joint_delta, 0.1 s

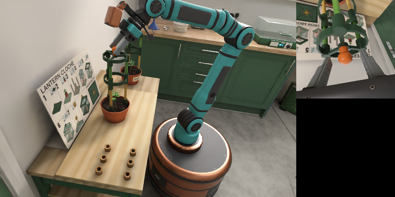R joints -32 -20 100 0 59 1, 503 276 379, 55 34 -76, -52 86 1, 60. Camera 282 994 675, 7 -81 -58, -98 -15 10

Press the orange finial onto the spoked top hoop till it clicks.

R500496494500511500500
